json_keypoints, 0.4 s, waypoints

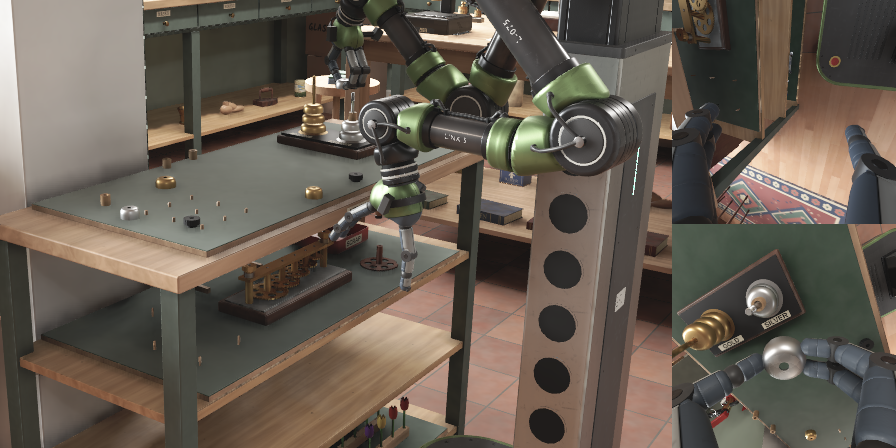R 538 -247 164, 0 1 -100, -90 43 0, 32, tips 0 -26 128, 12 23 130, -12 24 130. L 176 216 -8, 39 -2 -92, -92 5 -39, 126, tips 0 75 145, 12 -74 147, -12 -74 147. Base. Camera -638 1573 565, 52 -80 -31, -83 -55 3
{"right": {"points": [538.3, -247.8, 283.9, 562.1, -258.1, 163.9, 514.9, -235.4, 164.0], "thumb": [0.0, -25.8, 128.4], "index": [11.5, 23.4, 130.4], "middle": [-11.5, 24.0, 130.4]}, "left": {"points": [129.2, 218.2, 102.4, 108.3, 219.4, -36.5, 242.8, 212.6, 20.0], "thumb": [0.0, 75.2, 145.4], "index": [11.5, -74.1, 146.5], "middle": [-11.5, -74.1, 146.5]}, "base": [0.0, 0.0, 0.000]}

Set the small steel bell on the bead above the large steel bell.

{"right": {"points": [550.7, -301.2, 276.0, 567.5, -308.8, 156.0, 534.2, -291.4, 156.1], "thumb": [0.0, -16.9, 124.7], "index": [11.5, 16.9, 127.7], "middle": [-11.5, 17.6, 127.8]}, "left": {"points": [129.2, 218.3, 102.4, 108.3, 219.5, -36.5, 242.8, 212.7, 20.0]}}
